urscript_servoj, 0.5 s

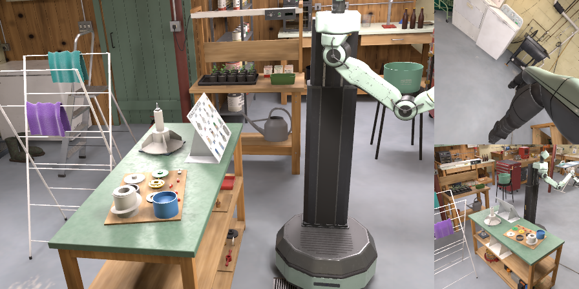R joints -73 49 88 -40 -117 48, 378 607 281, 0 0 -100, 100 0 0, 81, tips 20 -13 147, 20 121 150, 8 53 90, -13 48 80. Torso joints 617. Base. Camera 2207 -139 982, -90 -19 -39, -18 98 -7
servoj([-1.2698, 0.8584, 1.5298, -0.6962, -2.0406, 0.8396])
rq_move(77)
set_thumb([0.020, -0.013, 0.147])
set_index([0.020, 0.121, 0.150])
set_middle([0.008, 0.053, 0.090])
set_ring([-0.013, 0.048, 0.080])
set_torso([0.617])
set_base([0.000, 0.000, 0.0000])

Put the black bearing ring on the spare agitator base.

servoj([-1.2661, 0.8595, 1.5307, -0.6930, -2.0406, 0.8374])
set_thumb([0.019, -0.013, 0.148])
set_index([0.020, 0.125, 0.148])
set_middle([0.008, 0.053, 0.089])
set_ring([-0.013, 0.048, 0.081])
set_base([0.058, -0.005, -0.1970])
